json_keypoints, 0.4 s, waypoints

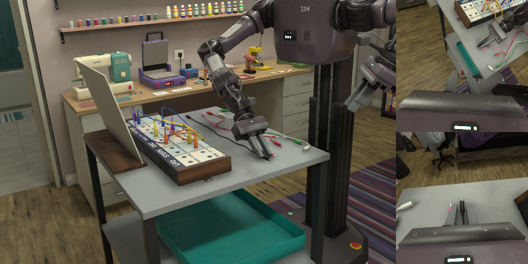R 512 180 17, 12 73 -67, 99 -17 -1, 20. L 450 428 207, 33 -45 -83, -70 -71 11, 22. Base. Camera 1323 942 491, -56 -76 -33, -79 61 -6
{"right": {"points": [497.8, 91.7, 97.2, 492.4, 183.3, 17.3, 532.0, 176.5, 16.9]}, "left": {"points": [410.9, 482.1, 306.7, 435.2, 413.1, 209.2, 464.6, 443.2, 204.5]}, "base": [0.0, 0.0, 0.000]}

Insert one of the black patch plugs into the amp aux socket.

{"right": {"points": [498.2, 91.3, 96.6, 502.8, 181.2, 16.7, 522.7, 177.8, 16.6]}, "left": {"points": [410.9, 481.8, 306.8, 435.2, 412.9, 209.3, 464.5, 442.9, 204.5]}}
